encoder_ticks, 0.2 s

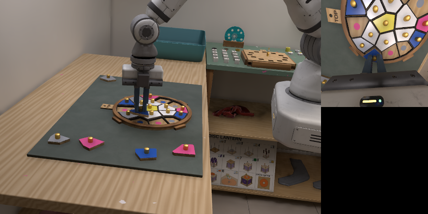R joints -26 39 103 -1 38 94, 547 231 61, 1 -1 -100, -92 -38 0, 11. Torso joints 511. Camera 269 1085 447, 23 -89 -39, -96 -28 7
1758,2487,3219,2039,2485,3113,11,511

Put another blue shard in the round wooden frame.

1756,2500,3222,2048,2467,3103,0,511
